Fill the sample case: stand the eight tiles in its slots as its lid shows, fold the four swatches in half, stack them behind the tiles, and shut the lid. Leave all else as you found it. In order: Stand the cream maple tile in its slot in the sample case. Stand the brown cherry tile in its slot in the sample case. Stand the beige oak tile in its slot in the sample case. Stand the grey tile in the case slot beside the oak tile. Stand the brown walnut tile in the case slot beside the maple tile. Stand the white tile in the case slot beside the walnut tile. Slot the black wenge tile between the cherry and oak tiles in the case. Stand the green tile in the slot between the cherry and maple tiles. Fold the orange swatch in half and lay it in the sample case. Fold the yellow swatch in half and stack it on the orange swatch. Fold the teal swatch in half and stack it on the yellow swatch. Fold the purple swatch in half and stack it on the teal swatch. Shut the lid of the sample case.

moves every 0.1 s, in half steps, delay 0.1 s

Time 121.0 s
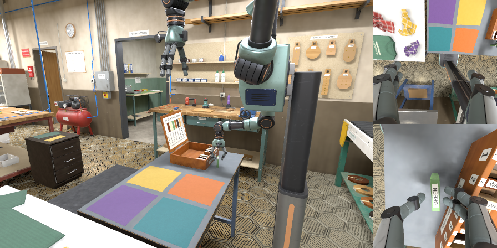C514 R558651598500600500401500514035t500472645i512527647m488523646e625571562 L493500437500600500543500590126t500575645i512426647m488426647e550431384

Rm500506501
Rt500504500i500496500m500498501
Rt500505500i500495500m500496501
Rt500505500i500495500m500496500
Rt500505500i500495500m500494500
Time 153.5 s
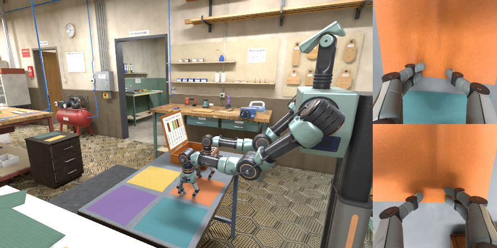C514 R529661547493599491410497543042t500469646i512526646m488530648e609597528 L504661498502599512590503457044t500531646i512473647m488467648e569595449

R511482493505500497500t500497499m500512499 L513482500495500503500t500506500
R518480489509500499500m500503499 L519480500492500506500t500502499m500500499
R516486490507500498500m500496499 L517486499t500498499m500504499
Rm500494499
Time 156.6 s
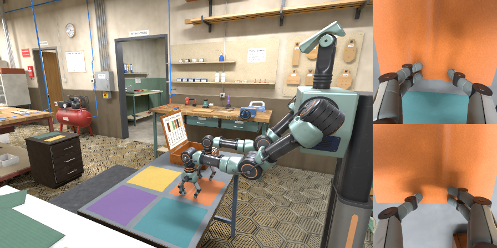C514 R531661546495600495410497543045t500467646i512530646m488530647e610598525 L505661498501600508590503457046t500533646i512470647m488470647e571595450

Ri500495500m500495500 Lt500495500i500505500m500506500
Rt500506500i500495500m500495500 Lt500495500i500505500m500506500
Ri500495500m500495500 Lt500495500i500505500m500506500
Rt500506499i500495500m500495500 Lt500495500i500505500m500506500
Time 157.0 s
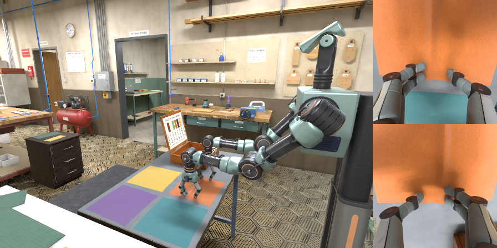C514 R531661546495600495410498543039t500469646i512525646m488525647e610598525 L506661498501600508590503457039t500532646i512476647m488476647e571595450

Rt500507499i500495500m500495500 Lt500494500i500505500m500506500
Ri500495500m500495500 Li500505500m500506500
Rt500506500i500495500m500494500 Lt500499499i500505500m500506499
Rt500505500i500495500m500494500 Li500505500m500506499
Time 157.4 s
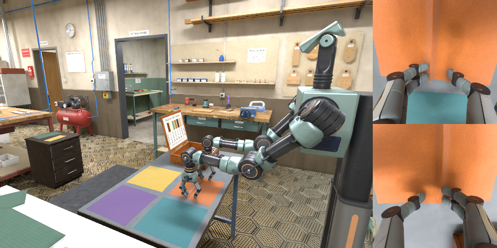C514 R531661546494600495410497543029t500474646i512519646m488521647e610598525 L506661498501600508590502457033t500532646i512482647m488482647e571595451

Rt500505500i500495500m500494500 Li500505500m500506499
Rt500506499i500495500m500494499 Lt500499500i500505500m500505500
Rt500506499i500495500m500493499 Lt500500501i500505500m500504500
Rt500506499i500495500 Li500505500m500504500
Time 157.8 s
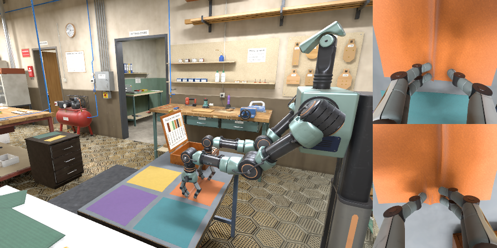C514 R531661546495600495410497543021t500475646i512514647m488515647e610598525 L505661498500600508590503457029t500533645i512487647m488488646e571595450

R500506500i500495500m500495500 Li500505500m500505500
Rt500506500i500495500m500495500 Li500505500
Ri500495500 Li500505500m500505500
Rt500501500i500495500m500495500 Li500505500m500505500
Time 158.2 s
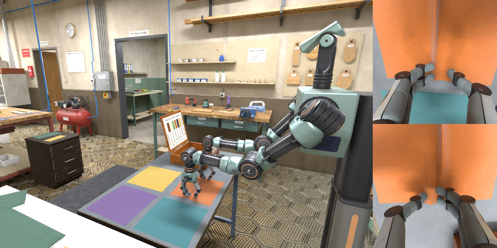C514 R531661546495600495410498543015t500476646i512508647m488509647e610598525 L505661498500600508590503457023t500533646i512493647m488493647e571595451

Rt500501499i500495500m500495500 Li500505500m500505500
Ri500495500m500495500 Li500505500m500505500
Ri500495500m500495500 Lt500497499i500501499m500501499
Ri500499499m500499499 Lt500493498i500503498m500503498
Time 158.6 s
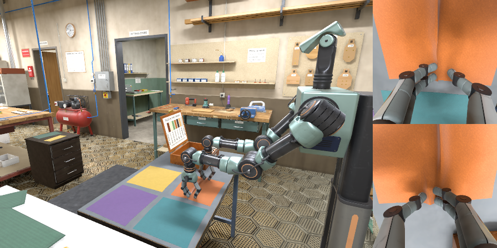C514 R531661546494600495410497543011t500475646i512503647m488504647e609598525 L505661498501600508590503457019t500534646i512498647m488498646e571595451

Rt500507498i500498498m500497498 Lt500489498i500505497m500504497
Rt500510497i500496497m500495497
Rm500495498 Lm500503499
hold
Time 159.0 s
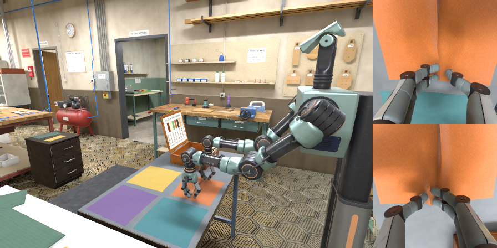C514 R531661546495600495410497543001t500481644i512499644m488500645e610598525 L506661498501600508590503457009t500528645i512502644m488501644e571595450

Li500501500
Lt500494499i500501500m500501500
Ri500499500 Lm500501500
Li500501500
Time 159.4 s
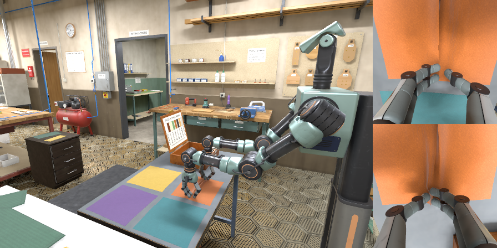C514 R531661546494600495410497543000t500482644i512498644m488499644e610598525 L506661498501600508590503457007t500527644i512503644m488502644e571595450

Lm500501500
Rt500503500i500499500 Li500501500m500501500
hold
Lt500495499i500501500m500501500
Rt500504499i500498500m500498500 Lt500495499
Lt500495499i500501500m500501500
Lt500495499
Rt500505499i500498499m500497499 Li500501500m500501500
R500500500t500503499i500501500m500501500 L500500500t500497500i500498501m500498501
R500492500t500494501i500516503m500515503 L500492500t500504501i500482504m500483504
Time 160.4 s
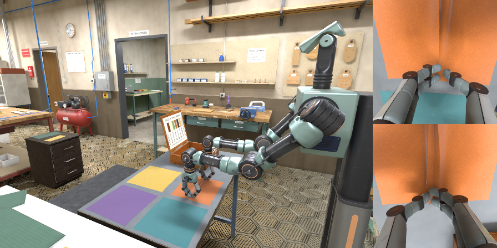C514 R531661546494600495410497543000t500483644i512497645m488499645e610598525 L505661498501600508590503457002t500523644i512504644m488504644e572596450

R500484500t500482502i500527503m500532503 L504484499500500500500t500513502i500470504m500465504
R503480499t500477501i500538501m500536501 L512480495t500516502i500467502m500462502
R505480497498500499500m500528499 L517482493t500512501i500476500
R503484499i500519499 L514486494i500481499m500484499
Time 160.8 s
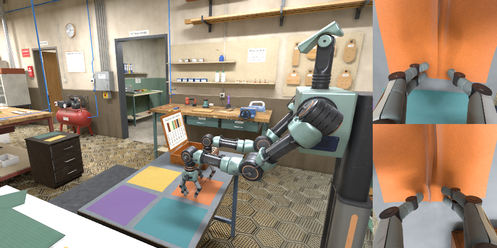C514 R531658546495600494410497543052t500463646i512531647m488532647e610599525 L507658498501600508590503457050t500537646i512473648m488469648e574597450

Rt500497500 L508490496i500488499m500492499
R500496500
hold
L501498498498500499500
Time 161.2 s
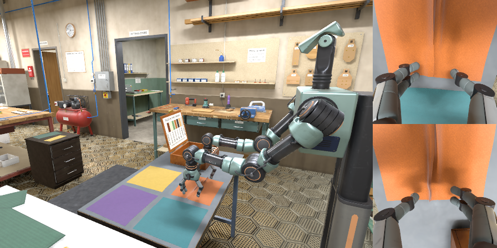C514 R530657546495600494410498543062t500460645i512539647m488539646e609598525 L507657497501600508590503457061t500540646i512461647m488461647e575598450

R503498499
hold
hold
hold
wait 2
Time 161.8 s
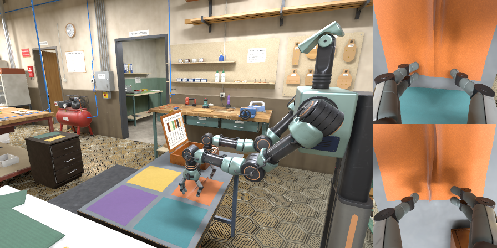C514 R530657546495600494410498543062t500460646i512539647m488539646e610598525 L507657497501600507590502457062t500540646i512461647m488461647e575597450

R502496501502500501500t500508500i500492500m500492500 L502496501502500501500t500492500i500508500m500508500
R501496503t500512500i500488500m500488500 L502494501t500488500i500512500m500512500
R502496501t500512500i500488500m500488500 Lt500488500i500512500m500512500
Rt500511500i500489500m500489500 Li500512500m500512500
R503500499t500507498i500495499m500495499 L501500498t500492498i500506499m500506499
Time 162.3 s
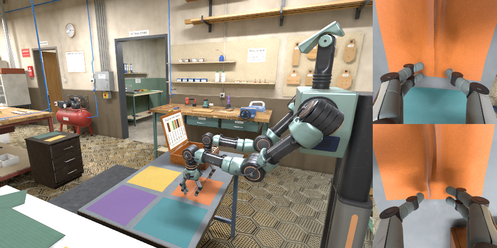C514 R530657546494600495410497543037t500472646i512527647m488527646e610598525 L507657497501600508590503457037t500528646i512473647m488473647e575598450

R503502499t500503500i500497500m500498500 L501502498t500496500i500503500m500503500
R503504499t500506499i500496499m500496499 L501502498t500492498i500505499m500505499
Rt500514496i500489497m500489497 L503502499t500485495i500512497m500512497
R503502499t500502500i500498500m500499500 L503502499t500497499i500503499m500503499
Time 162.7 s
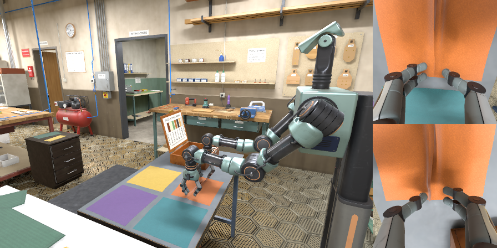C514 R530658546495600495410497543023t500481644i512521646m488521645e610598525 L507658497501600508590503457021t500518644i512480646m488480646e575598450

R503502499t500496501m500501501 L503504499t500505502i500498501m500498501
R503506499 L503506499t500509503
R500508500 L502506501
R500508500 L502508501
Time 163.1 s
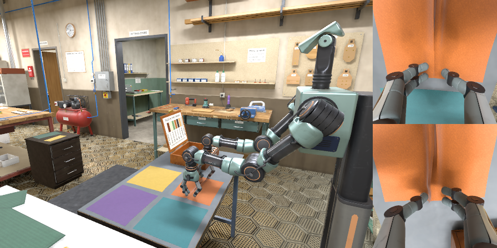C514 R530659546495600495410497543027t500478645i512521646m488522646e610598525 L507659497501600508590503457026t500522645i512479647m488479647e574598450

R503508499 L503508499i500499500
R503508499 L503510499
R503510499 L503510499
R502506501 L501508498
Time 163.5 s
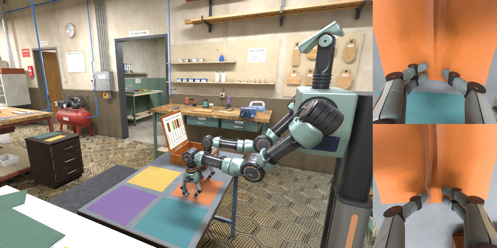C514 R530661546494600495410497543027t500477645i512521646m488522646e609598525 L507661497501600508590503457027t500523645i512478647m488479647e574597450

R502508501 L501510498m500499500
hold
Rt500499501
hold
Rm500501501 L503510499499500502500t500500501
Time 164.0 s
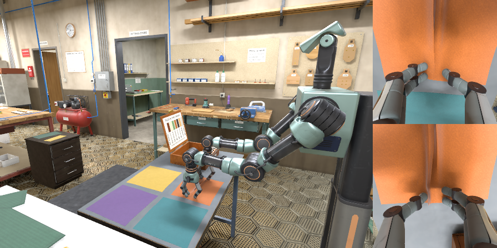C514 R530661546494600495410497543027t500477645i512521646m488522646e609597526 L507661497501600508590503457028t500523645i512478647m488479646e573597450

hold
Rt500499501
Rt500503501i500497501m500497501 Lt500497501i500504500m500504500
Rt500504500i500496500m500496500 Lt500496501i500505500m500505500
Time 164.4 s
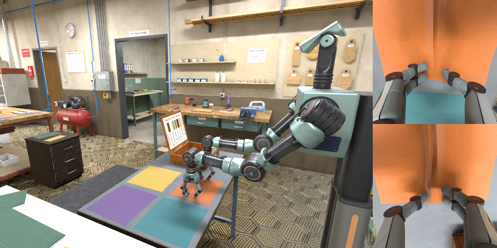C514 R530661546494600495410497543027t500477645i512521646m488521647e609597526 L508661497500600507590503457027t500522645i512479647m488478647e574597450

Rt500505500i500495500m500495500 Lt500499500i500505500
Rt500506500i500495500m500494500 Lt500501500i500505500m500505500
Ri500495500 L498510499i500505500m500505500
Rt500506499i500495500m500499499 Li500505500m500505500
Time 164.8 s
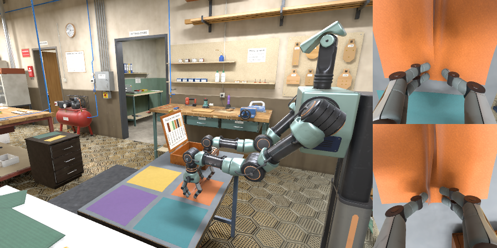C514 R530661546494600495410497543022t500478646i512515647m488520648e609597526 L507661497500600508590503457021t500523645i512485647m488484647e574597450

Rt500507499i500495500m500499499 Li500505500m500505500
Rt500508499i500495500 Li500505500m500506500
R500510500i500495500 Lt500500501i500505500
Ri500495500 Li500505500m500502499
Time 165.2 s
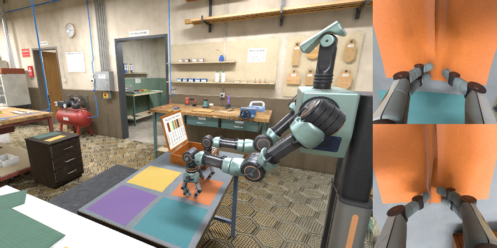C514 R531661546495600494410498543017t500481646i512510647m488520647e609597526 L507661498499600508590504457019t500524646i512490647m488486648e574597450

Rt500507499i500495500 Li500505500
Rt500507499i500495500 Li500506500
Rt500507499i500494500 Lt500501500i500506500
Rt500507499i500494500 Lt500499500i500501500
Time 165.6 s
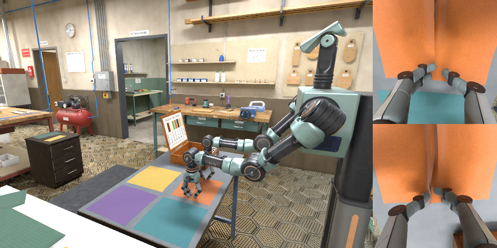C514 R531661546496600494410498543013t500482647i512504647m488520647e609597526 L508661497500600508590503457013t500522645i512496647m488487646e574597450

Rt500508499 Lt500489497i500507496m500508497
Lt500480492i500513492m500515494
Lt500474488i500517489m500519491
R495512503501498504500t500509499 Lt500479490i500514492m500515493
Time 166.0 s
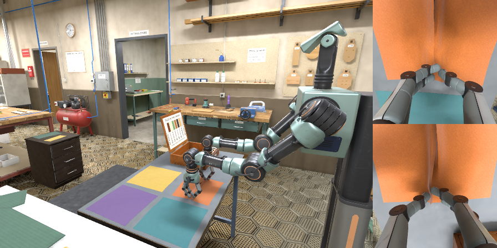C514 R531661546496600494410499543011t500482647i512500647m488520647e609597526 L508662497500600507590503457000t500509640i512505642m488498642e574597450

Lt500486494
Rt500510498 Lm500506498
Rt500511498 Lt500488494i500513494m500507498
Rt500511498
Lt500487493i500514493m500508497
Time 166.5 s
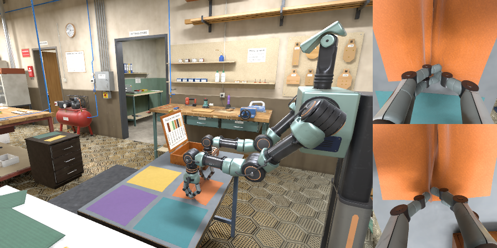C514 R531660546496600494409498542010t500483648i512500647m488520647e609597526 L508662497500600508590504457000t500507641i512506643m488503641e574597450

Rt500512498 Lt500486493
Rt500512497 Lm500508496
Rt500513497
Rt500513497 Lt500485492
Lm500509496
Rt500511498
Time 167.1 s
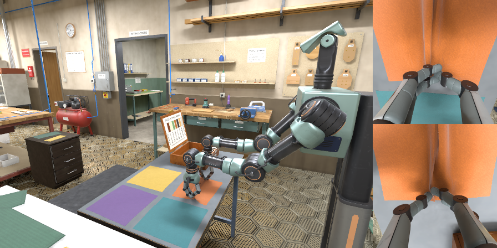C514 R531660546495600494409498542006t500487648i512500647m488520647e609597526 L508662497500600508590503457000t500506641i512506643m488503642e574597450

hold
R497514503t500508497i500499499m500499500 Lm500509495
Rt500518491i500492495m500491497 Lt500484492
Rt500527485i500484491m500483494
Rt500531481i500480488m500480492
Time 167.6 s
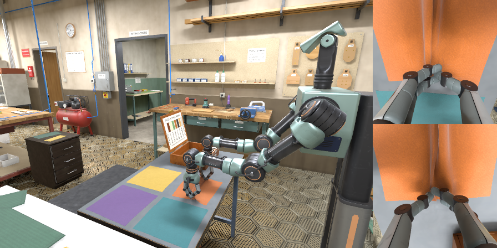C514 R531661546495600494409498542000t500493646i512500646m488512644e609598526 L508662497500600508590503457000t500506641i512505644m488504642e574597450

Rt500527484m500486494
Lt500484491m500510494
hold
hold
hold
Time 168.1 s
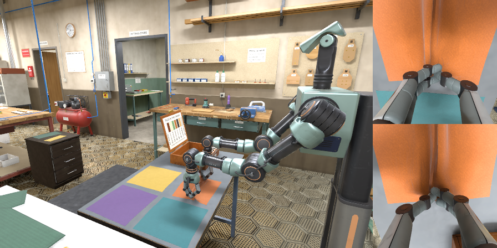C514 R530661546494600494409497542000t500495645i512500646m488509643e609598526 L508662497500600508590503457000t500506642i512505644m488504642e574597450

R501502503 L499498502
R501496503 L499492502
R501490503 L500488500
R502486501 L503484499m500509495
R503480497 L505480497
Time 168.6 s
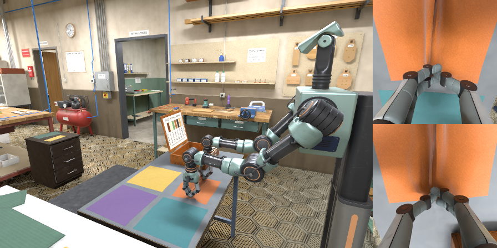C514 R530660547494600495409497542000t500496645i512500646m488509643e610598525 L507660498500600508590503457000t500505641i512505644m488504642e575598450

R503478497 L505478497
R503476499 L503476499m500509495
R502478501 L500478500
R503484499 L500484500
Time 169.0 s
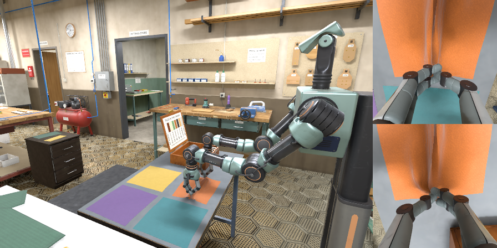C514 R530656546494600495409497542000t500496645i512500646m488509643e610598525 L507656497500600508590503457000t500505641i512505644m488504642e575598450

Li500510492
hold
L503498499t500487493i500509494m500507496
Lt500493496i500504497m500502498
Lt500500499i500499500m500497501
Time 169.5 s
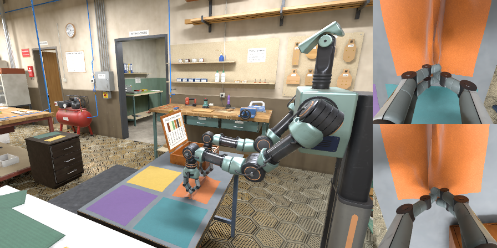C514 R530655546494600495409497542000t500496645i512500646m488509643e610598524 L507655497500600508590503457000t500505641i512503643m488504642e575598451

Lt500506502i500495502m500493503
Lt500508503i500494503m500492504
Li500495502
R500492500 L503492499
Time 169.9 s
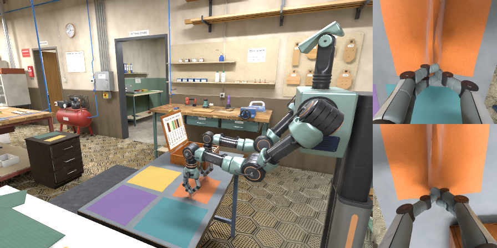C514 R530655546494600495409497542000t500496645i512500646m488509643e610598525 L507655497500600508590503457000t500511644i512498646m488497645e575598451

R500484500 L501484498t500501501i500496501
R500474500 L500474500m500499501
R500470500 L500468500t500499501i500498501
R500466500 L500468500t500498501
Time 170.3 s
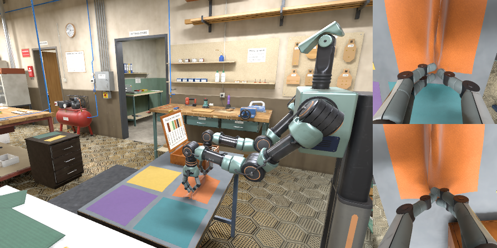C514 R530651546494600495409497542000t500496645i512500646m488509643e609598524 L507651497500600508590503457001t500513645i512495647m488495647e575597451

R500468500 L500468500t500497501i500501500m500501500
R500470500 L499472502t500496500
R500476500 L499476502t500495500
R500482500 L500482500t500499500m500501500
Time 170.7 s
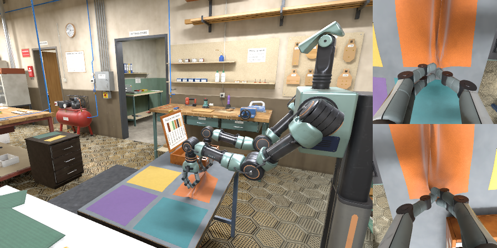C514 R530645547494600495409497542000t500496645i512500646m488509643e608597524 L506645498500600508590503457000t500509645i512495647m488495647e574596452

Lt500491495i500508496m500508496
Lt500482490i500515492m500515492
Lt500477485i500519489m500519489
Lt500484491i500513493m500513493
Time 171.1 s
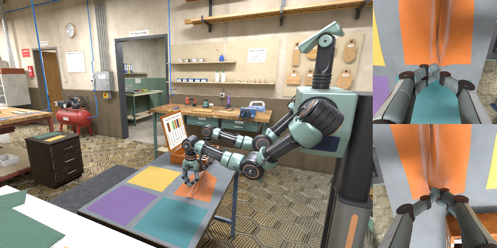C514 R529644547494600495409497542000t500496645i512500646m488509643e608597524 L506644498500600508590503457000t500503643i512500645m488500645e574596452

R503502499 L503500499t500490494i500508496m500508496
R503510499 L504506501t500508500i500490501m500490501
R503518499 L504510501t500528503i500470503m500470503
R503522499 L504512501t500534503i500464502m500464502
R503522499 L504512501t500528502i500472501m500472501
